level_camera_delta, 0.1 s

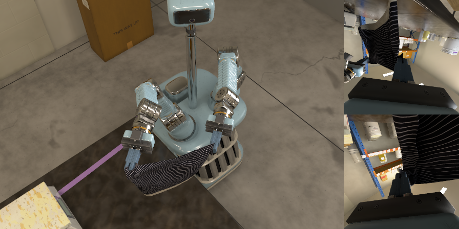R -192 1053 581, -23 2 -97, 97 0 -23, 4. L 78 1186 728, -29 4 -95, 96 -1 -29, 2. Camera 2250, -5 80 60, 100 6 0

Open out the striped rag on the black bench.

R463503474498512501499 L475487472496497502501
